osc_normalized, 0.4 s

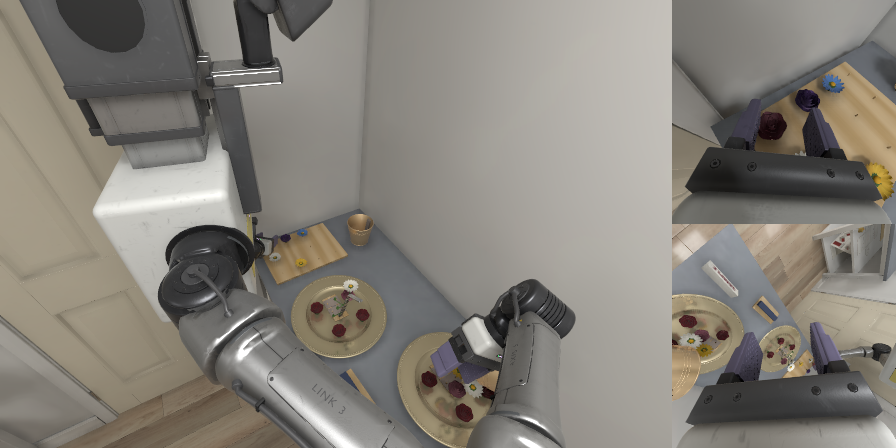R 414 -332 410, -58 2 -82, -81 11 58, 60. L 102 436 81, 42 81 -41, 89 -46 0, 53. Base. Camera 151 -542 975, 17 73 -66, 97 -23 0

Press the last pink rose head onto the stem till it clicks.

[0.000, 0.000, 0.000, 0.000, 0.000, 0.000, -0.28, -0.021, 0.070, -0.014, 0.012, -0.003, 0.021, -0.13, 0.000, 0.000, 0.000]
